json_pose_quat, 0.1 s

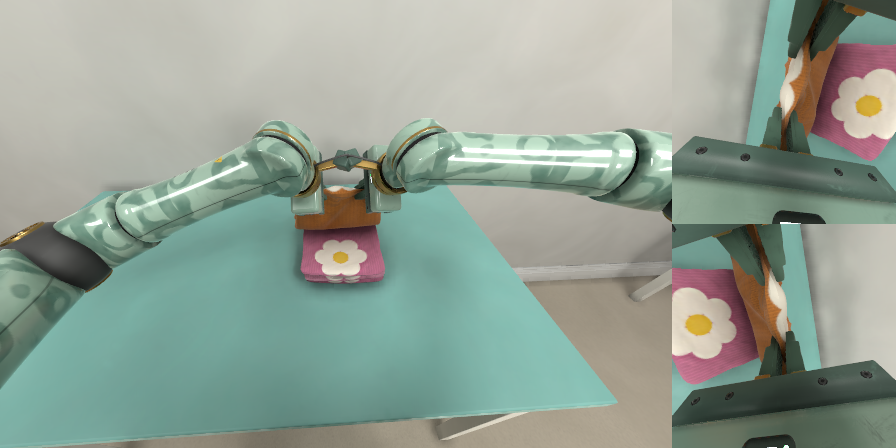R 632 -82 191, 68 24 -69, 71 1 70, 7. L 633 3 191, 69 -23 -69, -71 -1 -70, 9. Base. Head -3 41. Camera 224 -5 461, 75 -4 -66, -6 -100 0
{"right": {"position": [0.632, -0.082, 0.191], "rotation": [0.189, 0.614, 0.685, 0.345], "gripper": 0.007}, "left": {"position": [0.633, 0.003, 0.191], "rotation": [0.192, -0.622, 0.677, -0.343], "gripper": 0.009}, "base": [0.000, 0.000, 0.000], "head": [-0.059, 0.722]}

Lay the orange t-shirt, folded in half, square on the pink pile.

{"right": {"position": [0.655, -0.083, 0.211], "rotation": [0.173, 0.622, 0.688, 0.332], "gripper": 0.005}, "left": {"position": [0.655, 0.003, 0.212], "rotation": [0.181, -0.627, 0.681, -0.331], "gripper": 0.008}}
